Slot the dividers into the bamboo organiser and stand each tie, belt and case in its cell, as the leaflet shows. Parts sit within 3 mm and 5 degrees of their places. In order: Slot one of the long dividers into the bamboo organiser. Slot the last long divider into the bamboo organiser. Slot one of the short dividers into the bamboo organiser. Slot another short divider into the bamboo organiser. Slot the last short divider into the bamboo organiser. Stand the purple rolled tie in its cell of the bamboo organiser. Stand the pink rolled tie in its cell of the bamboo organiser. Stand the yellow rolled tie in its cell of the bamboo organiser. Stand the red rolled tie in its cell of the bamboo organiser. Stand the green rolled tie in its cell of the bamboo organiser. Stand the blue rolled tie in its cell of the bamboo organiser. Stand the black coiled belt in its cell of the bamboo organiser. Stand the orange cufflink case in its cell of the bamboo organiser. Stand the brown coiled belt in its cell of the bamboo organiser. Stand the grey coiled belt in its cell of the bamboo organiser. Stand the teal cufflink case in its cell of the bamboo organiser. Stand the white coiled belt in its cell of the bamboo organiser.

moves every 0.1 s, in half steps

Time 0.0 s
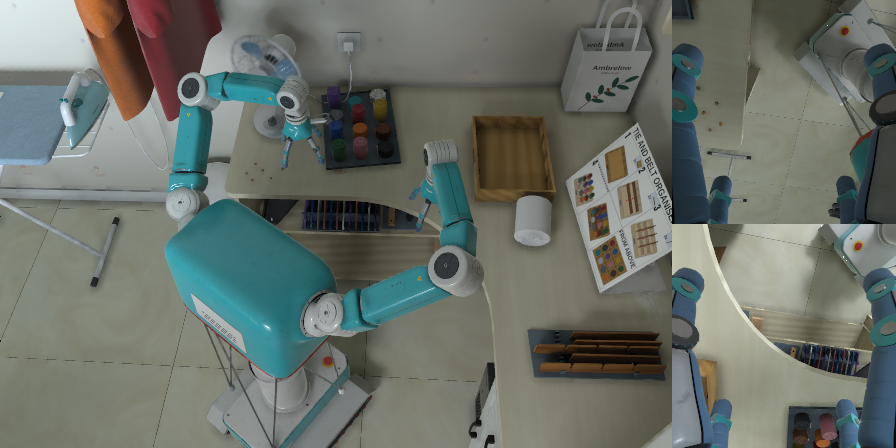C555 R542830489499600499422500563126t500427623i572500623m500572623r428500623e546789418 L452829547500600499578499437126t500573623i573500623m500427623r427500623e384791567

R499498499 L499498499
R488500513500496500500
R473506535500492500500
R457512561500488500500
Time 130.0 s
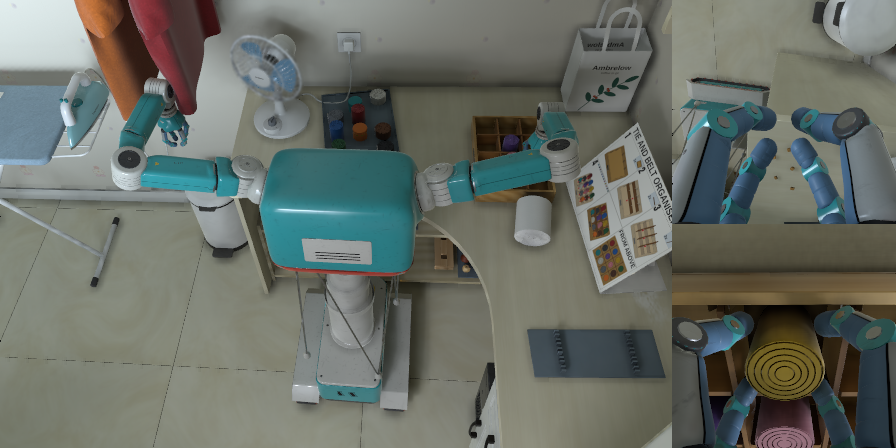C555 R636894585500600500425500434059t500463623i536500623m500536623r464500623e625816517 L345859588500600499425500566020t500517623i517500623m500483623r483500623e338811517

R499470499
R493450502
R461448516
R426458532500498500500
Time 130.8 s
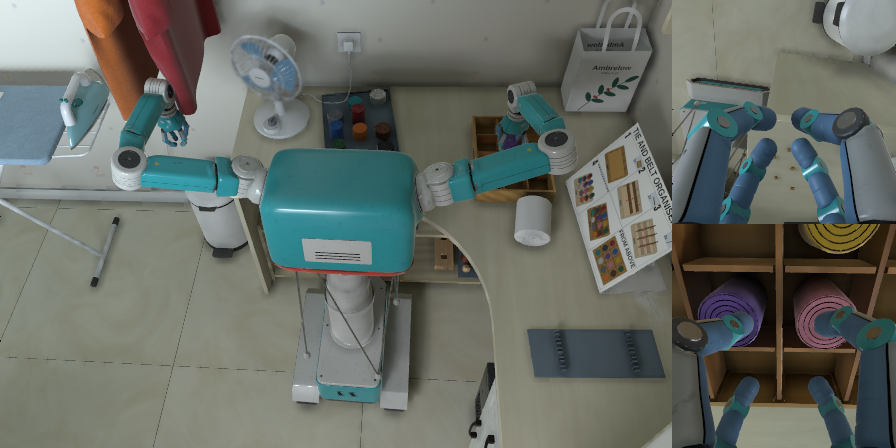C555 R612883596501600500426501432059t500463623i536500623m500536623r463500623e624815526 L345859588500600499425500566020t500517623i517500623m500483623r483500623e338811517

R395494545500496503500
R395496545e483500574
R397496546500498500500
R396494548500496500500
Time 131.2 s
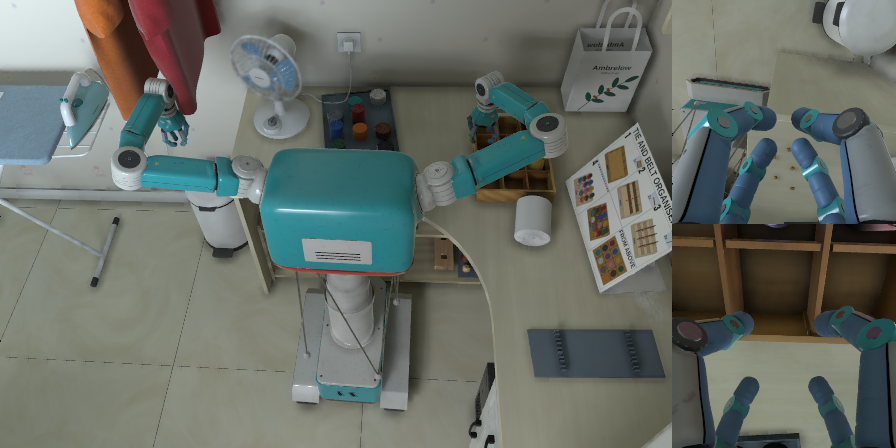C555 R592882604500600500427500431059t500463623i536500623m500536623r463500623e620816542 L345859588500600500425500566020t500517623i517500623m500483623r483500623e338811517

R397496546
R398496545501498501500
R395494545500498500500e451500582
R395494545500496500500e441500584
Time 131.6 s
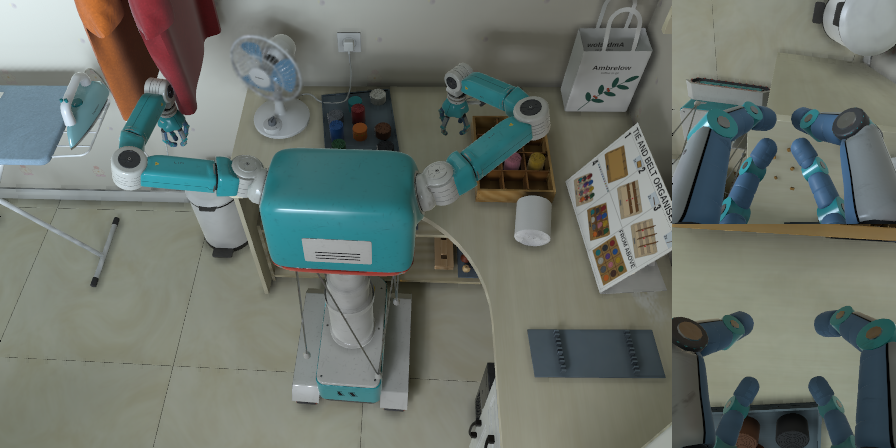C555 R567882615500600500429500429059t500463623i536500623m500536623r463500623e611817560 L345859588500600499425500566020t500517623i517500623m500483623r483500623e338811517

R397494546e438504579
R397496546501498501500e430504575
R397494546501496501500
R395494545
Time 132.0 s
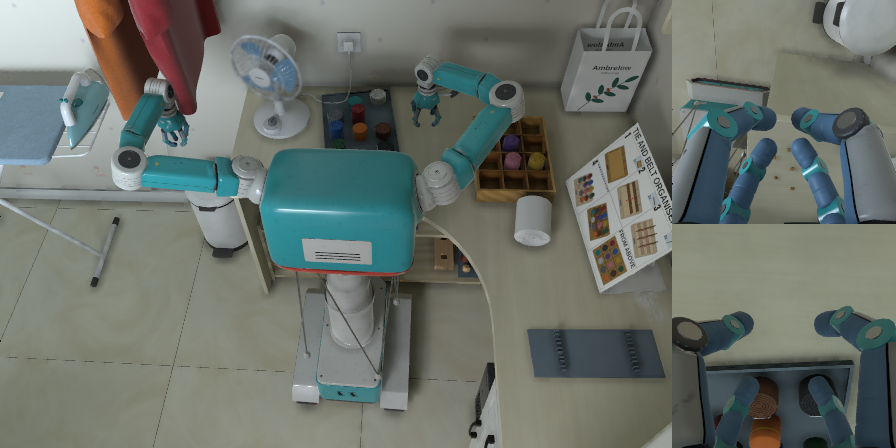C555 R545881626500600500431500428059t500463623i536500623m500536623r463500623e596817576 L345860588500600499425500566020t500517623i517500623m500483623r483500623e338811517

R395494545500498500500
R398496545500498500500
R398496545500496500500
R397494546
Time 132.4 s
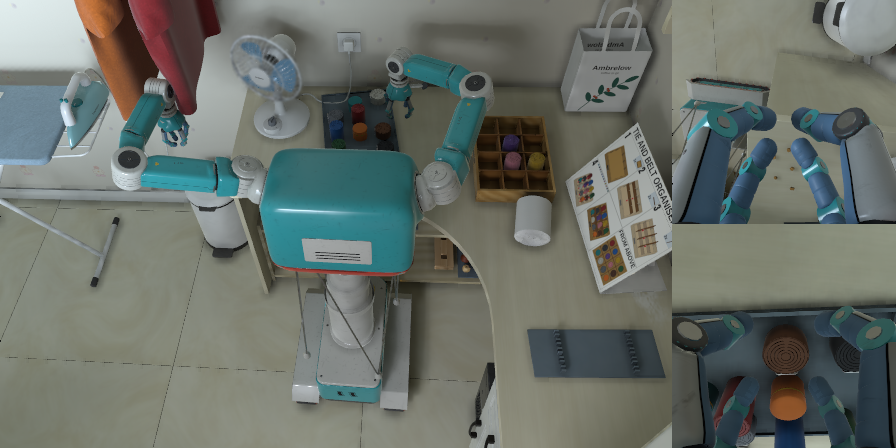C555 R523881636500600499432500426059t500463623i536500623m500536623r463500623e576819588 L345859589500600499425500566020t500517623i517500623m500483623r483500623e338811517

R395494545501496501500
R398496545
R401500545501498499500
R407508541501498499500
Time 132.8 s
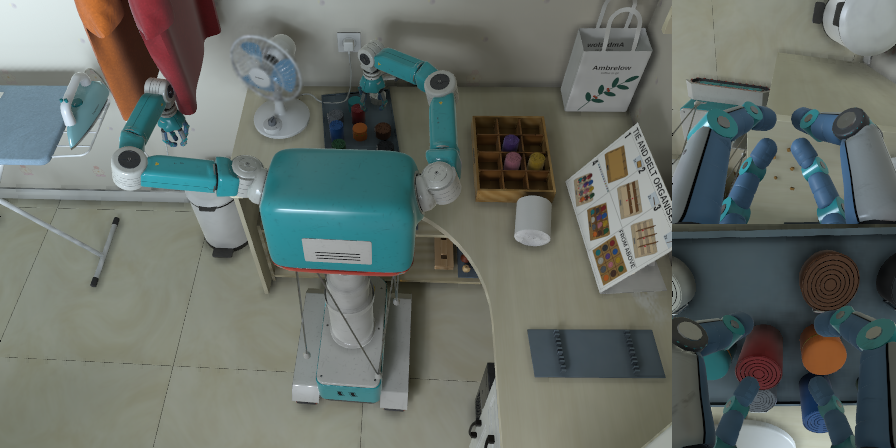C555 R501880646500600499434500425059t500463623i536500623m500536623r463500623e550823594 L345859589500600499425500566020t500517623i517500623m500483623r483500623e338811517

R429518529
R460522517
R485516508501500501500
hold
